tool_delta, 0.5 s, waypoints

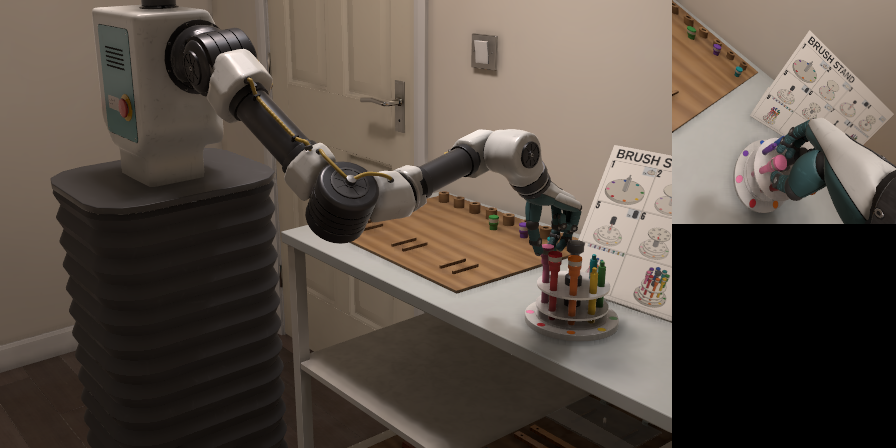R 363 544 1454, 3 100 2, 82 -3 57, 27, tips 15 25 124, 23 68 126, 4 68 125, -10 42 58, -22 40 54. Base. Camera 691, -1 32 95, 100 3 0

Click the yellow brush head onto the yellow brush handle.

R573493467500500496499t500500501i500501500m502500501r500499506l501499506 B500500500
